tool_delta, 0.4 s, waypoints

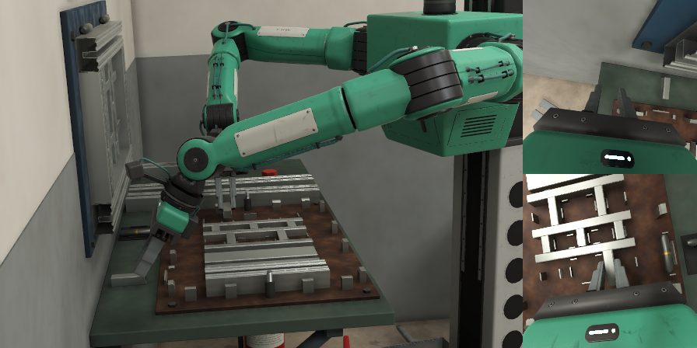R -99 513 1675, 4 88 -47, -100 0 -9, 18. L -215 463 1188, -53 85 -4, -9 0 100, 32. Base. Camera 563, -1 26 97, 100 4 0

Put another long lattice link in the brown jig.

R497500505500500500492 L500500500 B500500500
